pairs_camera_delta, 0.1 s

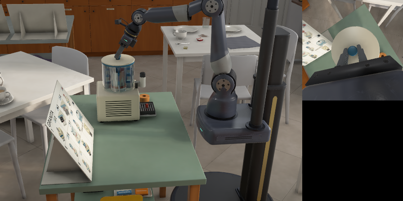R -163 -223 1941, -50 75 43, 15 -42 90, 29. Base. Camera 951, 1 -90 -43

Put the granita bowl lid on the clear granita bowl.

position x=+0 y=-1 z=+0 rotation rx=+0.0 ry=-0.1 rz=+0.0 grip=+13 | base forward=+0 left=+0 turn_left=+0.0
